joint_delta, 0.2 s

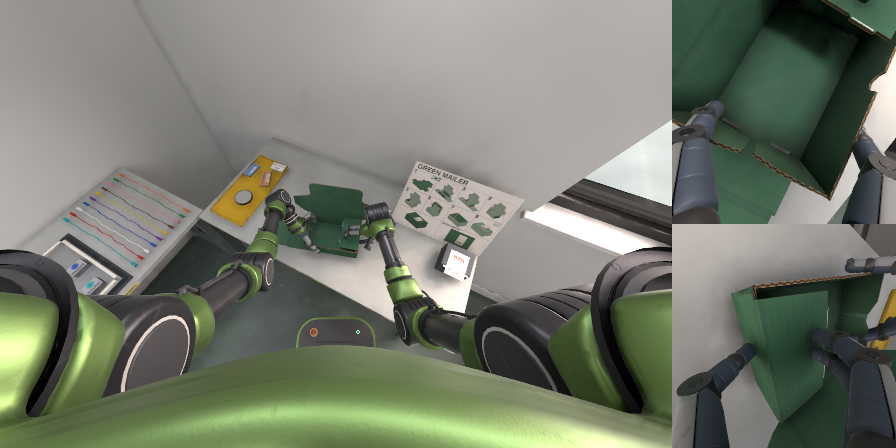R joints -11 4 86 -7 -92 -68, 493 -81 82, 11 53 -84, 16 82 54, 61, tips 0 -40 146, 12 38 147, -12 38 146. L joints 0 23 50 34 -111 4, 519 94 58, 6 -48 -87, -97 -22 6, 126, tips 0 79 142, 12 -73 147, -12 -87 139. Torso joints 778. Base. Head 0 62. Camera 96 -1 964, 47 0 -88, 0 -100 0

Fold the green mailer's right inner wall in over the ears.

R477515488463478515485t500504500i500499499m500500500 L501511474502502492500t500499500i500499499m501511505 B500500500
